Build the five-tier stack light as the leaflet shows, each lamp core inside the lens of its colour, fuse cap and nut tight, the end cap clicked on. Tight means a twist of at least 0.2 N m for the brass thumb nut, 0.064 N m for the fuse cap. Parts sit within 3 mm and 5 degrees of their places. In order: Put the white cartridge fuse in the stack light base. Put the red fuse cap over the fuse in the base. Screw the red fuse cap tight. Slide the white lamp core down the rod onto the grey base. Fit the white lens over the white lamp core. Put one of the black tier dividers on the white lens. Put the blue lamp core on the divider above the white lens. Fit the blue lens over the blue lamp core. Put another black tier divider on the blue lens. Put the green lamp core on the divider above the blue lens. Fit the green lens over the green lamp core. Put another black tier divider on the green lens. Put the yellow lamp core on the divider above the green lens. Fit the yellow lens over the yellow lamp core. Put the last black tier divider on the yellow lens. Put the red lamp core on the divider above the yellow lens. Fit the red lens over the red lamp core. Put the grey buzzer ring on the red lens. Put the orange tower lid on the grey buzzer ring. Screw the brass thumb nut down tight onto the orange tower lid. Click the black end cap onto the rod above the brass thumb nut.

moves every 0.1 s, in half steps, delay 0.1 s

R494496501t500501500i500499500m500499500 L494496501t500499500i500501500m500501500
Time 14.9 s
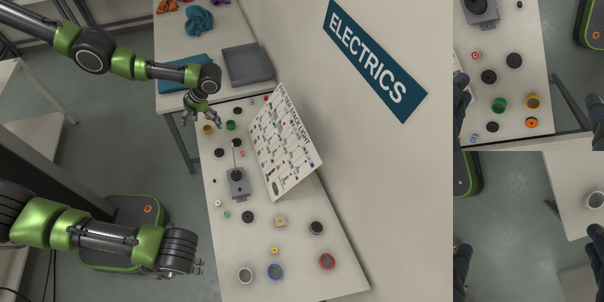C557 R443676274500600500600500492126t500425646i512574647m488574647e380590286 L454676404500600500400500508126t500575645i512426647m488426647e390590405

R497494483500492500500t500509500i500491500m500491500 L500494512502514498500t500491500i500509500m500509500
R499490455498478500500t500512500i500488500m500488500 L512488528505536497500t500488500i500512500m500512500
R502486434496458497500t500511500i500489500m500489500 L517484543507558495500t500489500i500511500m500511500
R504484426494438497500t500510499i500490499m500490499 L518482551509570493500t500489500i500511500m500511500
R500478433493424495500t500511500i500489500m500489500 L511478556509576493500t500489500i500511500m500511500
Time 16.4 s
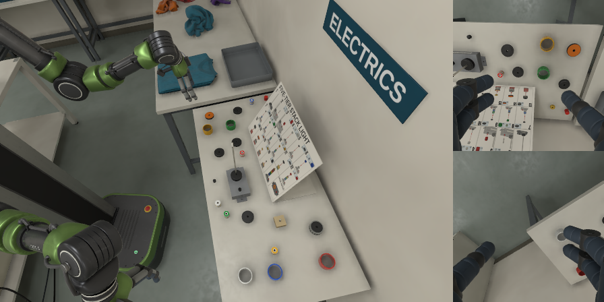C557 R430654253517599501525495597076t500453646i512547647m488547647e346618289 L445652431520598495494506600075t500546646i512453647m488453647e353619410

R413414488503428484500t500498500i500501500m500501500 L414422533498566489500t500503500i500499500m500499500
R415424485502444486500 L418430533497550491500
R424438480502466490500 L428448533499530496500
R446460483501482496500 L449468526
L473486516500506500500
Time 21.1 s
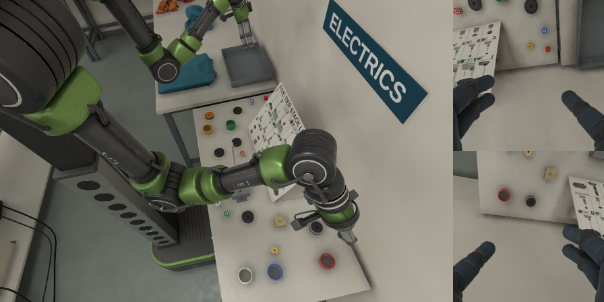C557 R542637294520596517454493589077t500452646i512547647m488547647e448625309 L506637480525596491509507599077t500548646i512453647m488453647e425625430

hold
hold
hold
R498506499e500508500 L498506499e500508500
R496520498e500522500 L496520498e500522500
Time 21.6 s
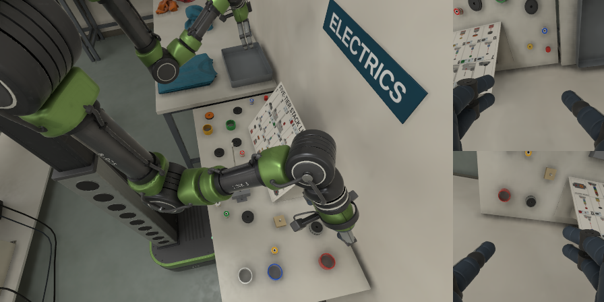C557 R542637293520596517454493589077t500452646i512547647m488547647e448625309 L506637480525596491509507599077t500548646i512453647m488453647e425625431

R495540498e500538500 L494540499e500538500
R496554500e497548501 L496554500e498548499
R497560501e497552501 L498560499e496552498
R499556502e500552500 L500556500e500552500
R500550500e503552499 L498550499e502552501
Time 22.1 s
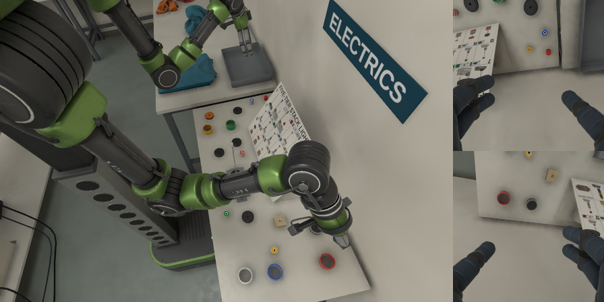C557 R542647293520596517455493589077t500452646i512547647m488547647e448634309 L506647480525596491509507599077t500548646i512453647m488453647e424634430

R498538499e507550499 L498538499e507550503
hold
hold
hold
hold
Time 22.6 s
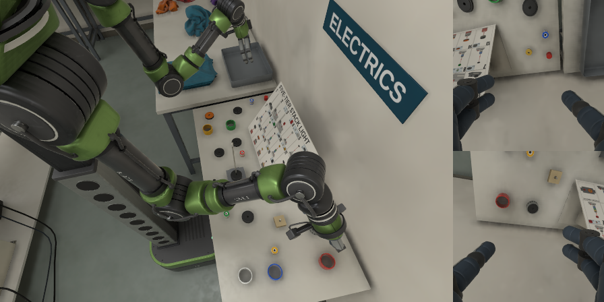C557 R542653293520596517455493589077t500452646i512547647m488547647e448641309 L506653480525596491509507599077t500548646i512453647m488453647e425641431

hold
R498504499e502506501 L497504501e502506501
R498516499e503516499 L497516501e502516501
R498524499e503526499 L498524499e502526501
R498524499e502524501 L498524499e502524501
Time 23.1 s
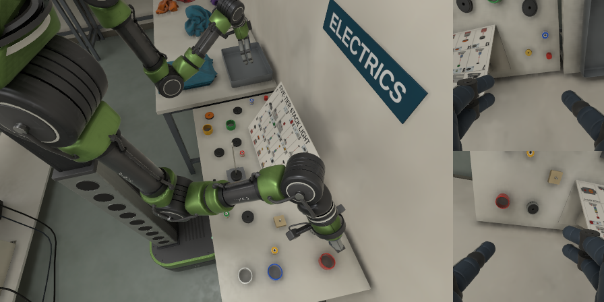C557 R542655293520596517455493589077t500452646i512547647m488547647e448643309 L506655480525596491509507599077t500548646i512453647m488453647e425643431

hold
hold
hold
R492516507t500502500i500498500m500498500
R487536518499496502500t500510500i500490500m500490500
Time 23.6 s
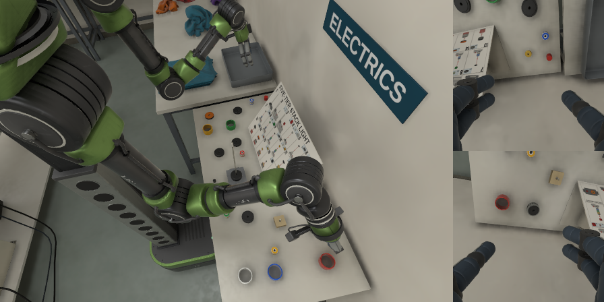C557 R542657294520596517455493589077t500452646i512547647m488547647e448645309 L506657480525596491509507599077t500548646i512453647m488453647e425645431

R481564533500488504500t500511500i500488500m500488500
R477584546499480506500t500511500i500488500m500488500
R471600555498472510500t500512500i500488500m500488500
R468608560497466512500t500512500i500488500m500488500
R468612560497464512500t500513500i500487500m500487500
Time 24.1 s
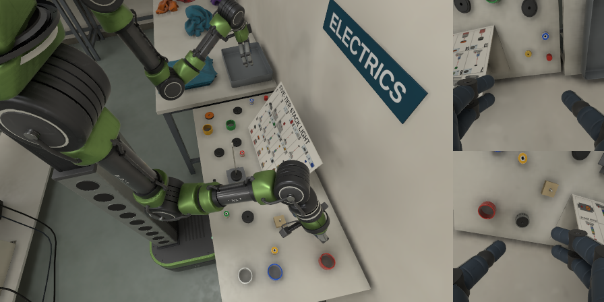C557 R538673302513597518444492582048t500467646i512532647m488532647e440646311 L506657480525596491509507599077t500548646i512453647m488453647e425645431

R469612558495462511500t500513500i500487500m500487500
R470614557494462513500t500502499i500498499m500498499
R472614556494462513500t500506498i500495499m500495499
R474612552495466511500t500502500i500498500m500498500
R477608546495470506500t500506499i500495499m500495499
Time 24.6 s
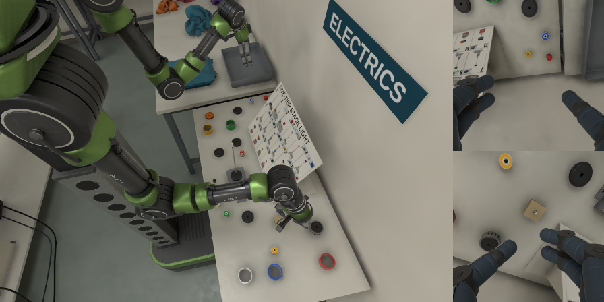C557 R531698315498599516424488564025t500479645i512521646m488521646e433647312 L506657480525596491509507599077t500548646i512453647m488453647e425645431

R480592535496480505500t500507498i500494498m500494498
R485572524499488502500t500499500i500499500m500499500
R490542513t500502500i500498500m500498500
R494520504t500499502i500500502m500500502
R497506501500500500500t500501500i500500501m500499500
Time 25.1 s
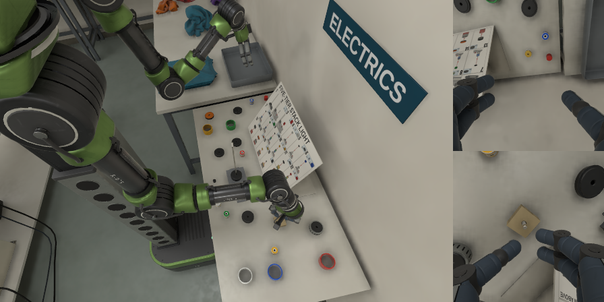C557 R528715321493599513417487554016t500483645i512516646m488516646e432647313 L506657480525596491509507599077t500548646i512453647m488453647e425645431

Rt500505498i500496499m500496499
Rt500499500i500499500m500499500
Rt500499501
hold
hold
R501498498
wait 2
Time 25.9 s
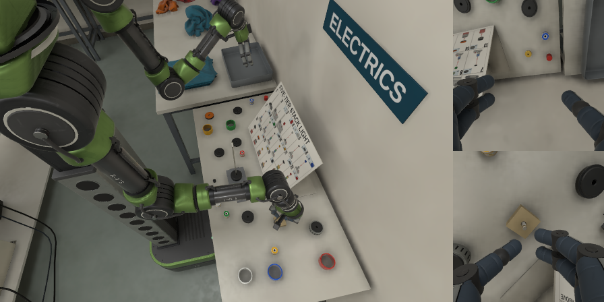C557 R528715321493599513417487555015t500483646i512515647m488515647e432647313 L506657480525596491509507599077t500548646i512453647m488453647e425645431

hold
R497512501
R499528502
R499540502
R500542500
R498540499
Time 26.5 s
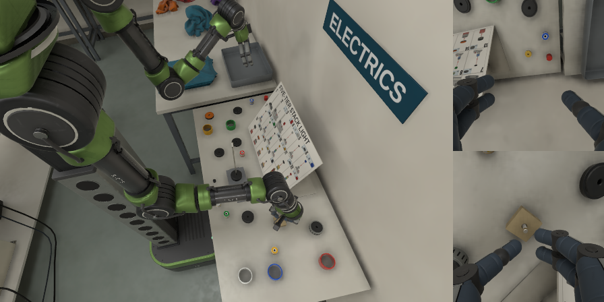C557 R528720321493599513417487555015t500484646i512515647m488515647e434647313 L506657480525596491509507599077t500548646i512453647m488453647e425645431

R498534499
hold
R498510499
hold
hold
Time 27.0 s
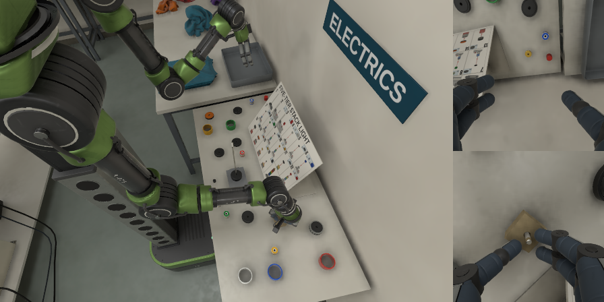C557 R528726321493599513417487555015t500484646i512515647m488515647e434647313 L506657480525596491509507599077t500548646i512453647m488453647e425645431

hold
Rt500504500i500496500m500496500 L502510501t500497500i500504500m500504500
Rt500505500i500495500m500495500 L506522505500502500500t500489500i500512500m500512500
Rt500505500i500495500m500495500 L516540509499506502500
Rt500505500i500495500m500495500 L522554514500512504500t500489500i500512500m500512500
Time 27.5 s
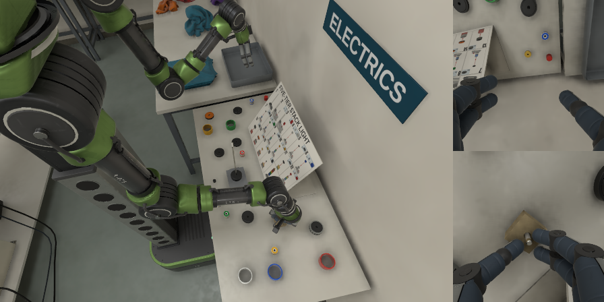C557 R528726321493599513417487555007t500488646i512511647m488511647e434647313 L507660481525596490511507599061t500540646i512462647m488462647e425645431

Rt500505500i500495500m500495500 L527566517501518507500t500488500i500512500m500512500
Rt500505500i500495500m500495500 L529570518501526507500t500488500i500512500m500512500
Rt500501500i500499500m500499500 L530572516503530508500t500497500i500501500m500501500
R498496499t500503498i500497498m500499499 L530570516503532508500t500495499i500504499m500504499
R498486499t500502498 L530568516503532508500t500495500i500504500m500504500
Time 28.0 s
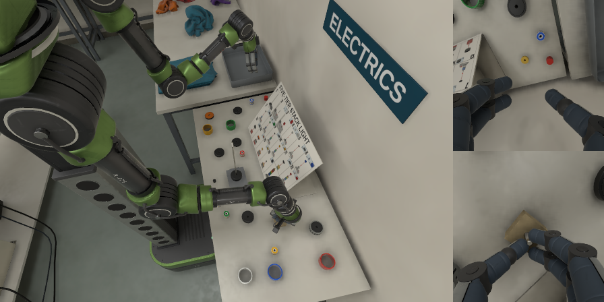C557 R528726321493599513417487555000t500491646i512509647m488507647e434647313 L513674484517598488526508596039t500529646i512472647m488472647e427644432

R498474499t500504498i500495498m500497499 L529568518504530511500t500496499i500504499m500504499
R497462501 L529568518505530509500t500497499i500503499m500503499
R494456504500498500500 L530568516505532509500t500498500i500503500m500503500
R479452517500496500500 L528568515505532509500t500497500i500502500m500502500
R458452534500492500500 L528568515505532509500t500497500
